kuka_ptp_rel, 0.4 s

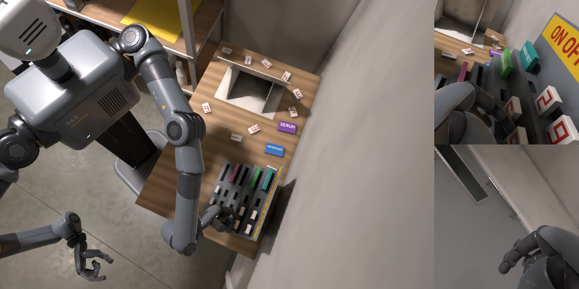R joints 42 83 -123 105 -62 -86 -121, 420 -368 116, 87 44 -21, 47 -87 14, 23, tips 16 19 123, 26 74 125, 6 44 75, -13 40 67. L joints 92 5 -114 48 -110 94 32, 639 58 161, 82 31 -49, 46 -86 22, 15, tips 16 -25 124, 25 -67 125, 6 -45 63, -14 -43 56. Torso joints 779. Base. Camera 614 0 1145, -21 22 -95, 72 69 0

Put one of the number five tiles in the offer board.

R: PTP_REL {A1 -0.04, A2 0.05, A3 -0.03, A4 0.06, A5 -0.08, A6 -0.11, A7 0.02}
R: GRIP(23.6)
L: PTP_REL {A1 1.82, A2 1.43, A3 0.58, A4 4.01, A5 0.76, A6 1.46, A7 1.62}
L: GRIP(19.9)
L: SET_thumb({thumb_x -0.5, thumb_y 3.9, thumb_z 0.2})
L: SET_index({index_x 0.2, index_y -4.9, index_z 0.4})
